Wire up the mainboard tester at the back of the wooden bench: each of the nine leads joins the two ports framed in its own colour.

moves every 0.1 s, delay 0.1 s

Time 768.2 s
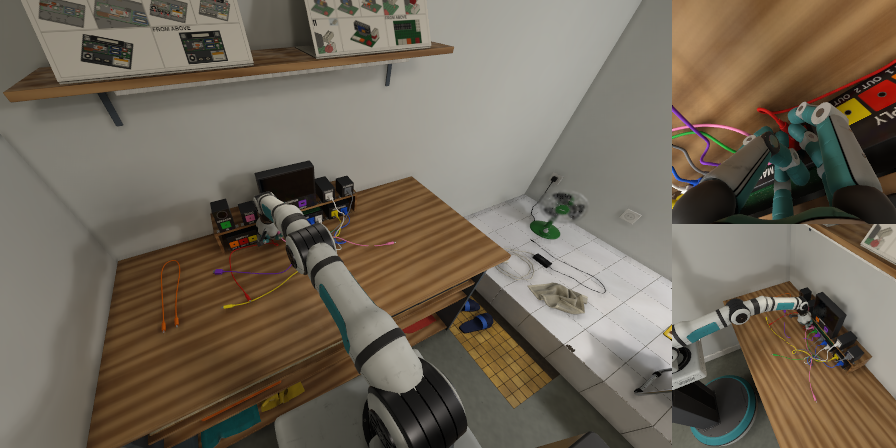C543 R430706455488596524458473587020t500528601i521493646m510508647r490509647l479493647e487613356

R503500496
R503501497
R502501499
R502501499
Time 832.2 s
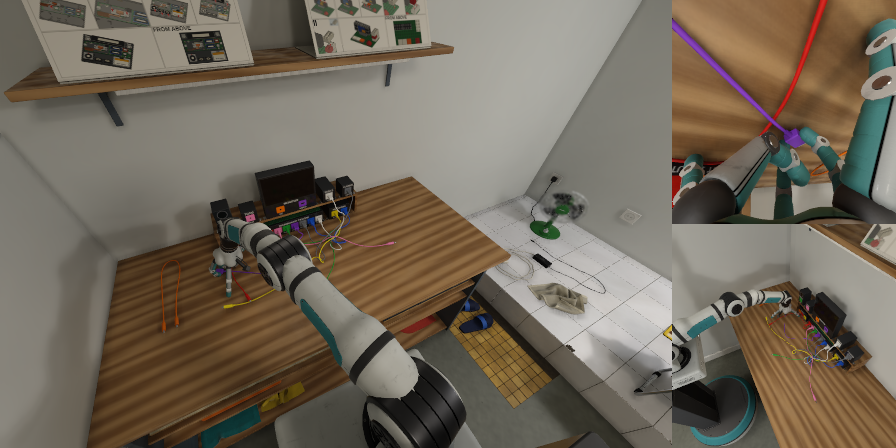C543 R391714416468595499405468496041t500528600i610464630m517523647r483523647l388464629e474613346

Ri502499499m489489498r511489498
Ri503499498m487489496r513490496l499499499
R503503499i501500499m483487492r516489493
Rm479487488r519492491
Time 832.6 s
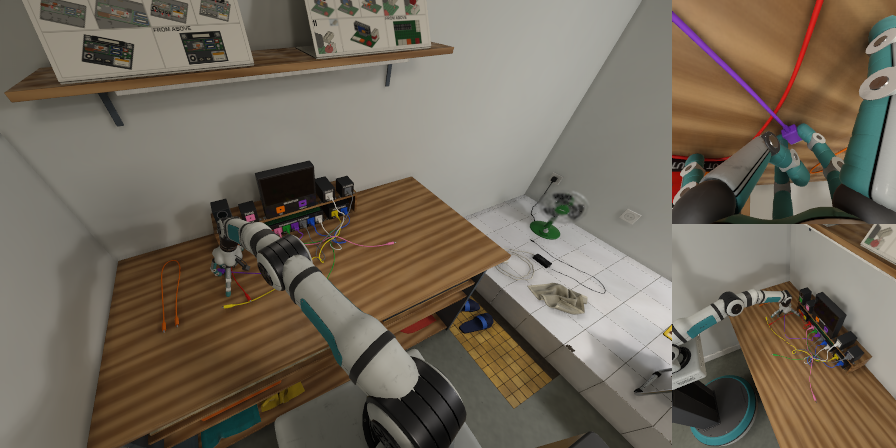C543 R390713416467594499406467496033t500528600i612463629m517518650r485515649l389464630e474613347

Rm478491489r519499492
hold
hold
R503502499
hold
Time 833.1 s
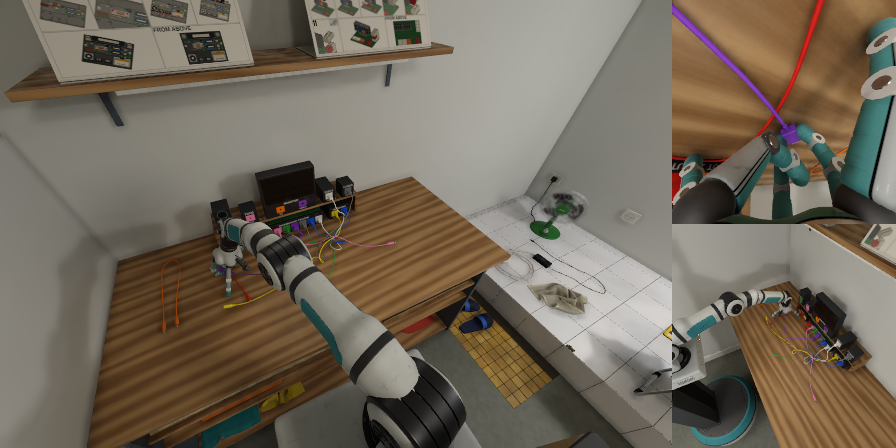C543 R390713416467594499406467496031t500528600i611464630m516517649r485512647l388464629e474613347

R502501499
R502500499
R502499499
hold
R502497499
R502496499
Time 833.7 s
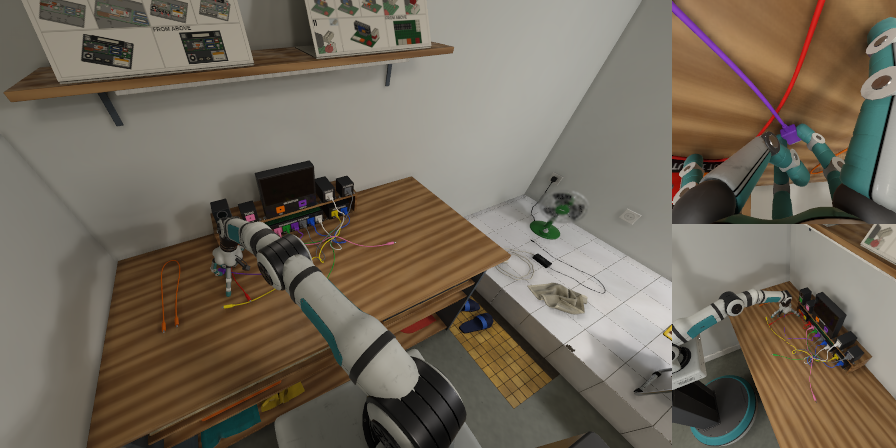C543 R391713416467594499406467496031t500528600i611464630m516516649r485512647l388464629e474613346

R501494499
R501493499
R501491499
R502490499
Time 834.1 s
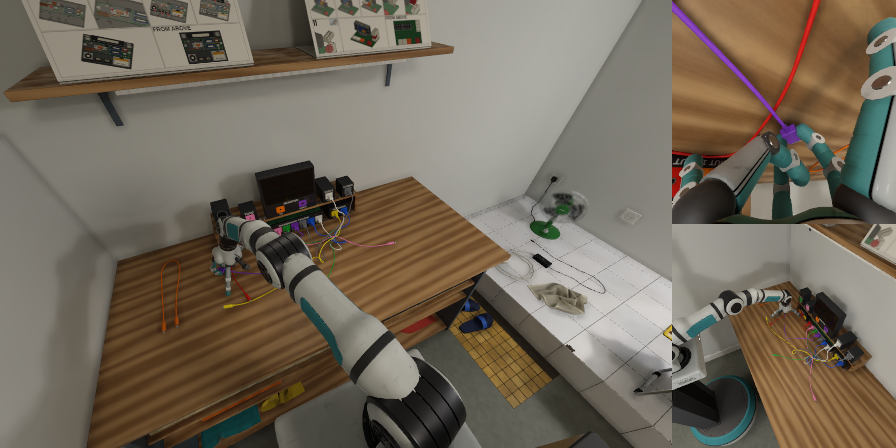C543 R391711415467595499406467496031t500528600i611464630m516516648r485512647l388464629e474611346

R502489500
R502489500
R501490499
R501492499
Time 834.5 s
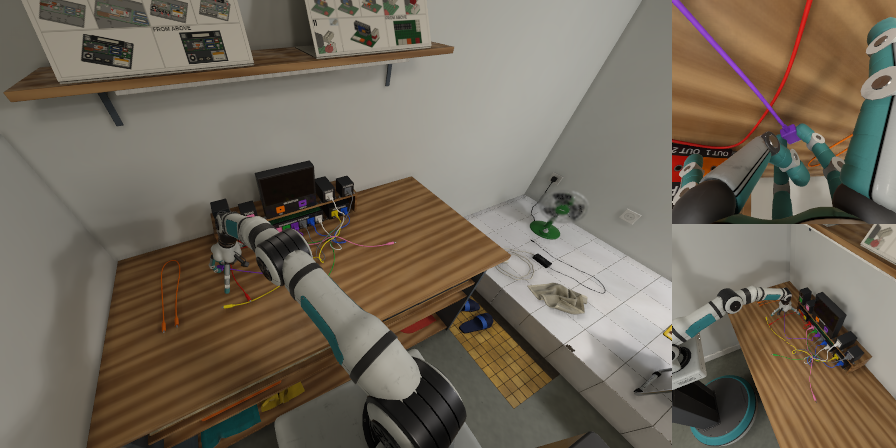C543 R391708416467595499406467496031t500528600i611464630m516516648r485512647l388464629e474608346

hold
hold
hold
Ri489504509m499504498r506508500l504502504
Ri481506514r509512499l519506514
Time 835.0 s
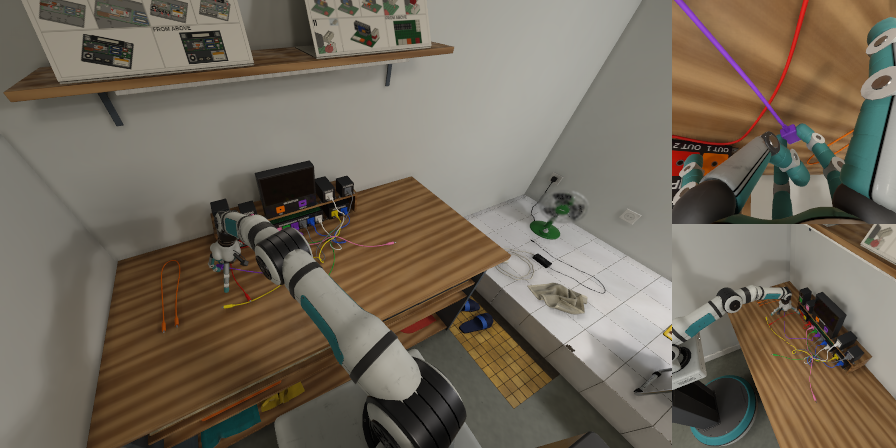C543 R391706416467595499406467496031t500528600i611464630m516516648r485512647l388464629e474607346

Ri476508515r512514498l524508516
Ri475508512m498504498r503506498l525508514
Ri474509510m498504499r498500499l526508511
Ri473509507m493498499r501487499l527509508
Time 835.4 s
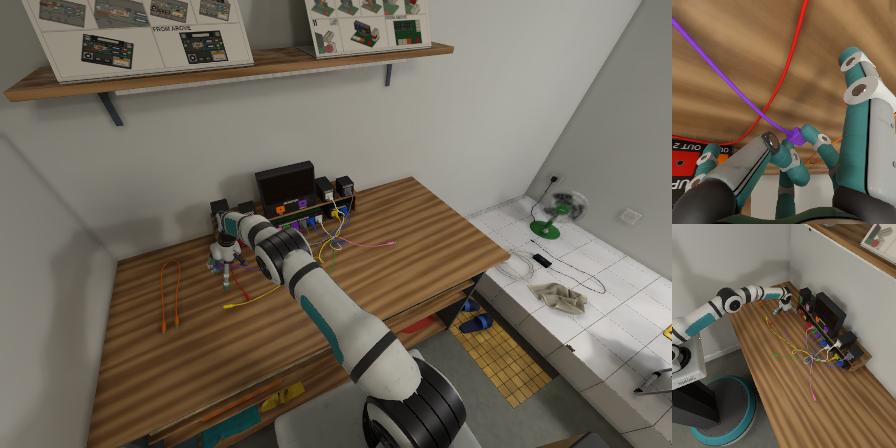C543 R391706416467595499406467496041t500528600i592470643m521521648r488525647l406469642e474607346

Ri473509505m487491499r503484499l527509506
Ri474508502m488490498r504488498l527509503
Ri477507501m491493498r504497500l527509500
Ri479507500m494495498r505504501l524508499
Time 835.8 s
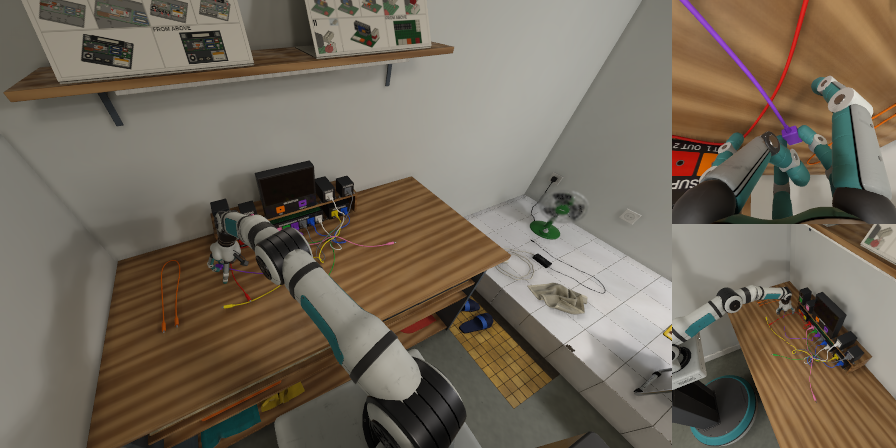C543 R391706416467595499406467496033t500528600i557482652m516518648r483512648l440481652e474607346

Ri481506499r505506501l522507498
Ri481506498m494496498l519506498
hold
hold
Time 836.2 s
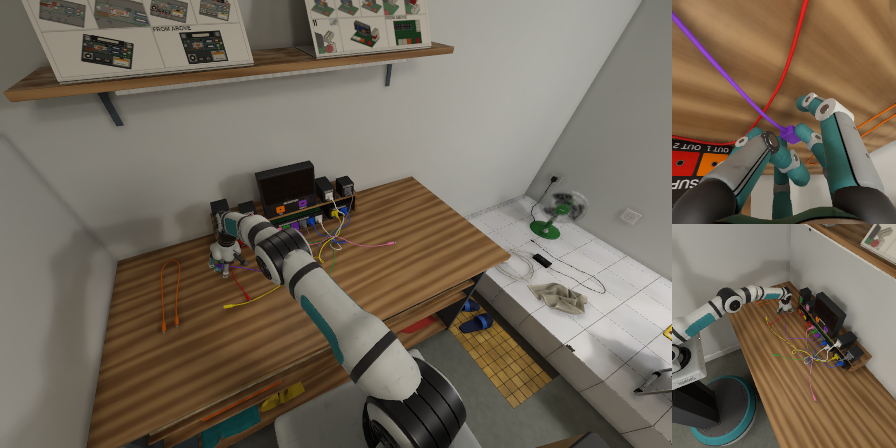C543 R391706416467595499406467496033t500528600i533489652m515515648r482517650l468490651e474607346

Ri487504495l513504496
Ri485505496m495500499r506498498l513504496
hold
hold
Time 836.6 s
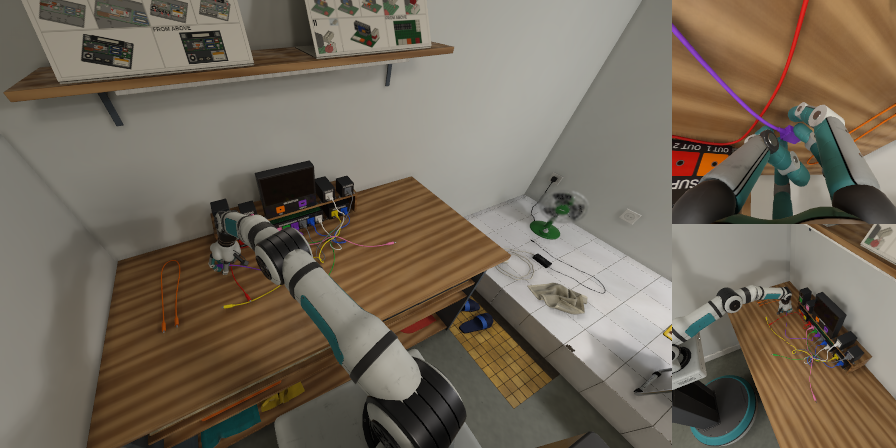C543 R391706416467595499406467496033t500528600i521493649m514513648r481518650l479493649e474607346

Rm495500499
hold
Rl501501500
hold
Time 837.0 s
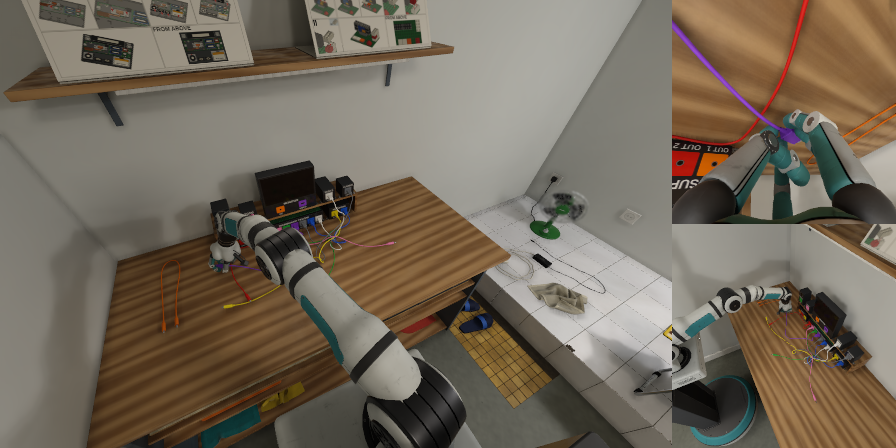C543 R391706416467595499406467496034t500528600i512496647m515514648r482518649l486495647e474607346

hold
hold
Ri498501500l509503498
hold
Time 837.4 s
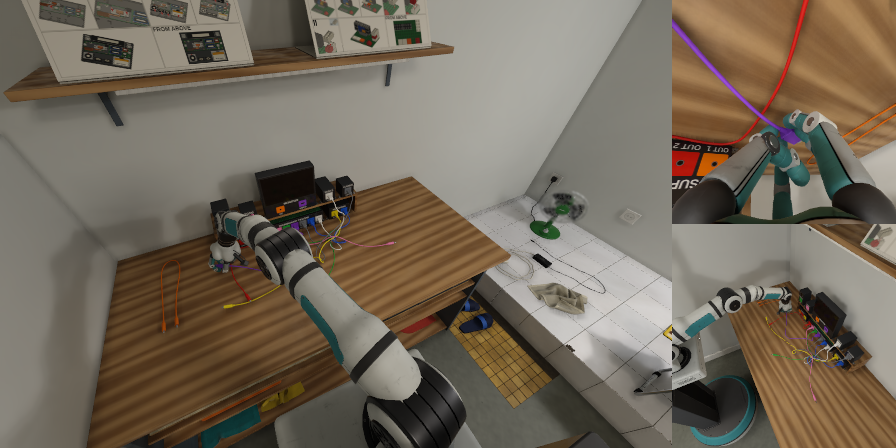C543 R391706416467595499406467496034t500528600i511496647m515514648r482518649l486495647e474607346

Rl509504498
Rm493497497r505500499l512506495
Rm493495497r504501500l514507493
Ri499500499l516508490
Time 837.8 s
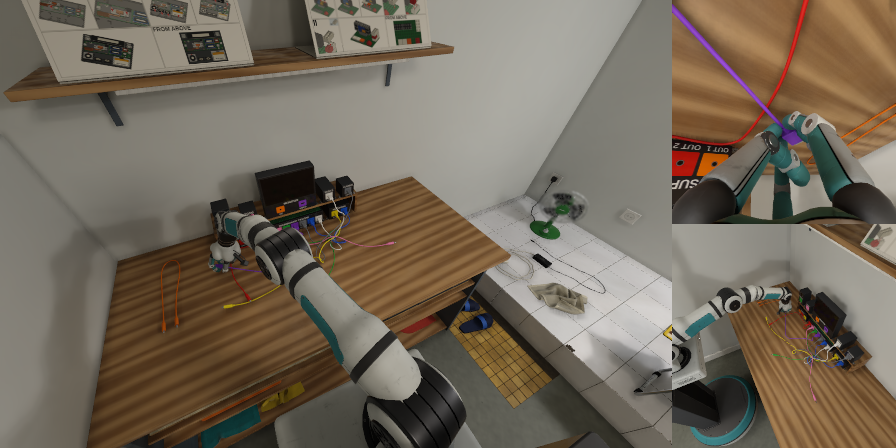C543 R391706416467595499406467496034t500528600i510497647m516517649r483517649l491496647e474607346

hold
hold
hold
Ri487500494r503496499l495498500
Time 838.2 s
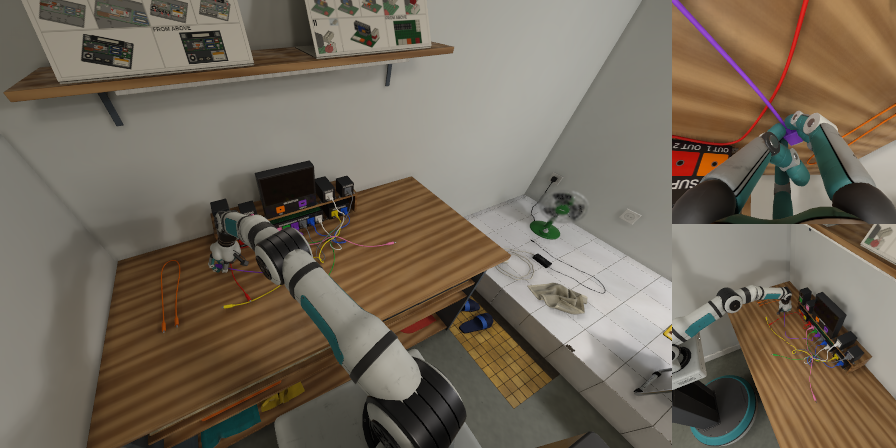C543 R391706416467595499406467496035t500528600i512498647m517517649r483517649l495499646e474607346

Ri486500494r503493499l493497501
Rr503492499l492496501
Ri493502497m495498499r506493498l496498500
Ri498503499m497502500l502501499
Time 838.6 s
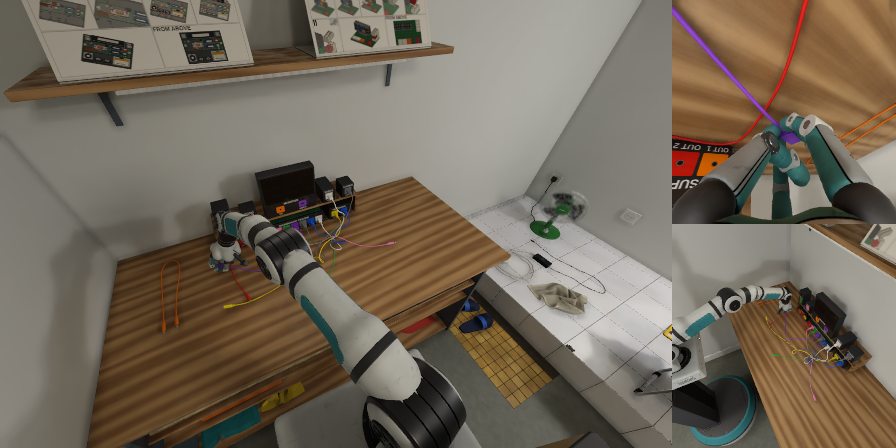C543 R391706416467595499406467496032t500528600i505497645m514513648r480515651l487495648e474607346

Ri500502500l509504497
hold
hold
hold
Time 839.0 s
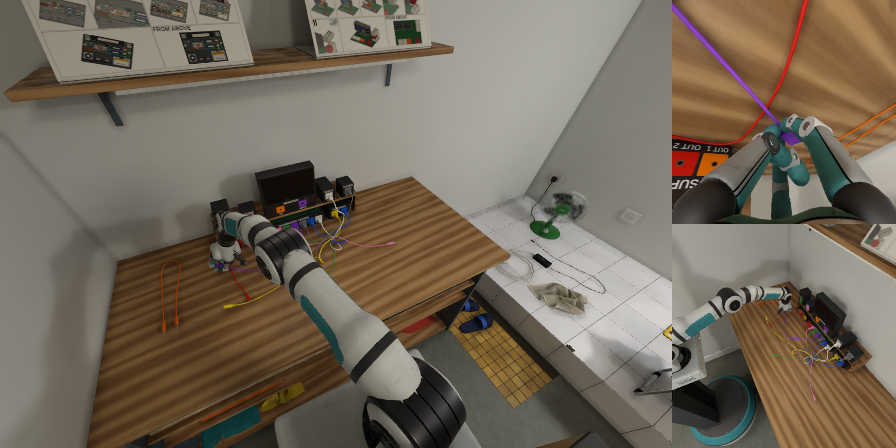C543 R391706416467595499406467496032t500528600i507498646m514514648r481513651l490497647e474607346

hold
R508488499498503499500
R516478500497506498500l502500500
R525470505496509497500l503501499
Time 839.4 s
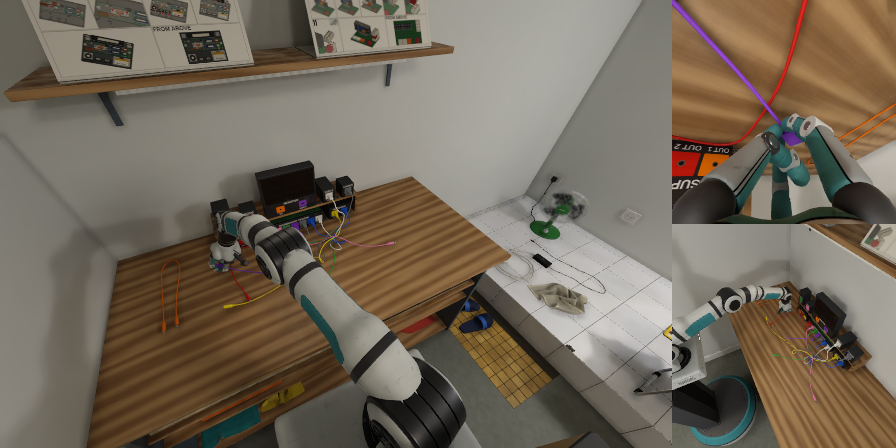C543 R391706415468595499405468497032t500528600i507498646m515515649r481513650l491497647e475605346

R532470510496511496500l505501499
R536470514496513497500l506502498
R537472515496513497500l507502497
R538474517497513497500r506497498l507502496
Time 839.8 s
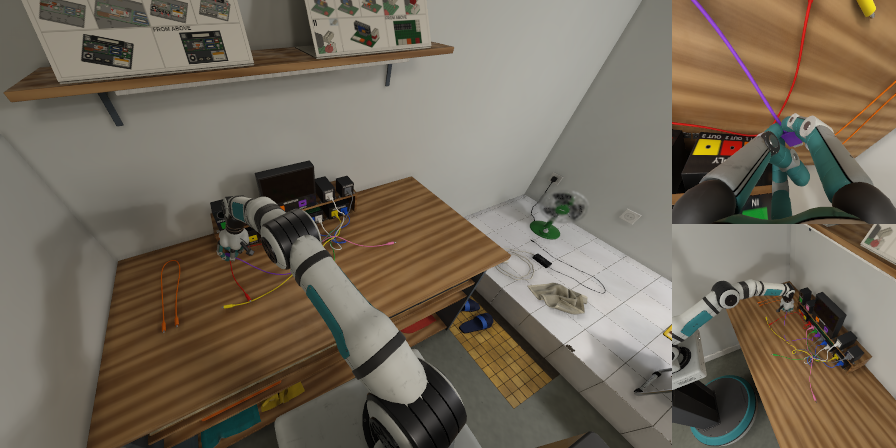C543 R404693419472596498405473515032t500528600i508498647m515515649r481512650l492497648e480593347

R538475518497513497500
R538475518497513497500
R538476519498514498500
R538477520499514498500
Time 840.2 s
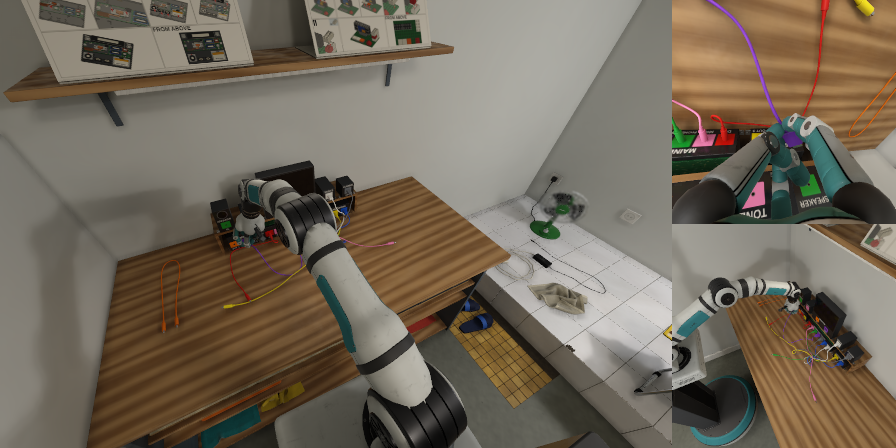C543 R420682427476597499409478534032t500528600i508498647m515515649r482512650l494498647e488585348

R538477520499513498500
R538479520499513498500l497499501
R539480521499514498500
R538479522499514499500
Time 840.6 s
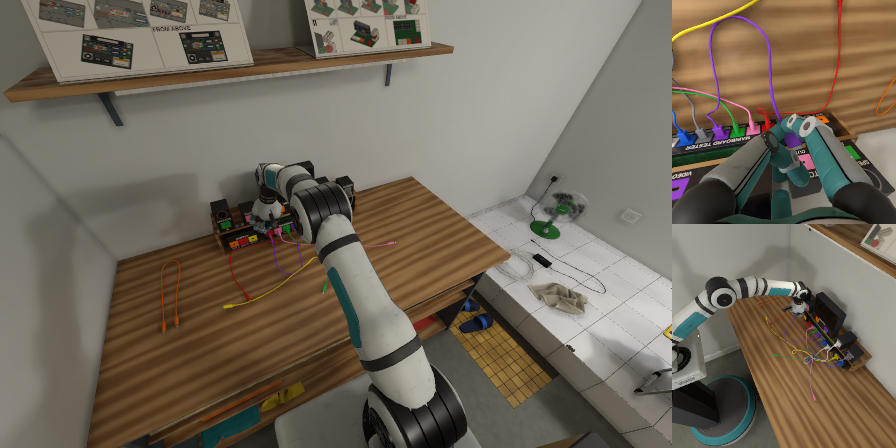C543 R436673436478598502417481553031t500528600i507498646m515515649r482511650l495499646e496579350

R538479522500514499500
R538480523500514499500
R538481523500515499500
R537482524501515499500
